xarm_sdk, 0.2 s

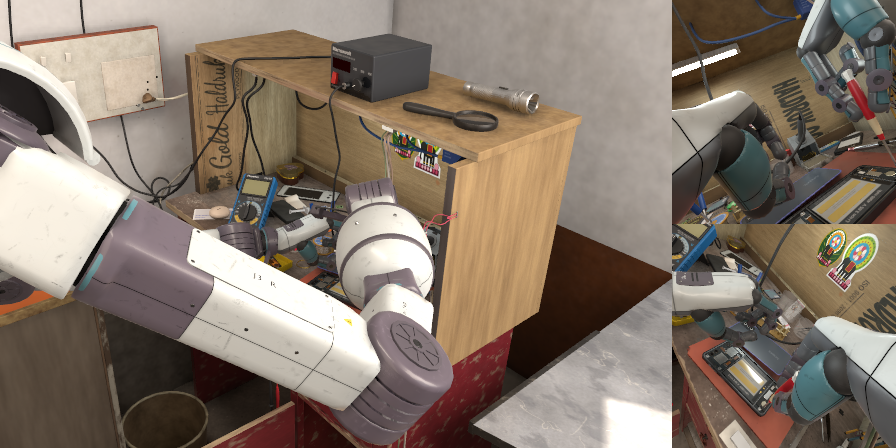R 741 -20 862, 1 6 -100, 84 54 4, 0, tips 22 43 153, 24 69 155, 9 56 79. L 790 97 827, 69 -31 -65, -65 11 -75, 0, tips 24 -45 133, 27 -72 136, 9 -54 92. Base. Camera -74 -853 1592, 58 66 -47, 76 -65 3
right.set_servo_cartesian([741.3, -19.9, 862.0, 177.6, -2.4, 123.1])
right.set_gripper_position(0)
right.move_thumb(21.8, 43.3, 152.8)
right.move_index(24.4, 69.5, 154.7)
right.move_middle(8.8, 55.7, 78.7)
left.set_servo_cartesian([790.4, 97.3, 827.4, -131.0, -7.3, -107.9])
left.set_gripper_position(0)
left.move_thumb(23.9, -45.1, 132.9)
left.move_index(26.9, -71.8, 135.7)
left.move_middle(8.7, -54.1, 92.5)
base.move(0.0, 0.0, 0.0)

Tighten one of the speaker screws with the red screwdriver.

right.set_servo_cartesian([741.7, -19.5, 861.3, 177.5, -2.7, 123.1])
right.move_thumb(23.4, 56.4, 148.8)
right.move_index(26.4, 56.3, 149.8)
left.set_servo_cartesian([790.5, 97.1, 827.1, -131.0, -7.3, -107.9])
left.move_thumb(23.6, -44.7, 133.1)
left.move_index(26.7, -72.1, 135.6)
left.move_middle(8.7, -54.1, 92.6)
base.move(0.1, -0.1, 0.0)
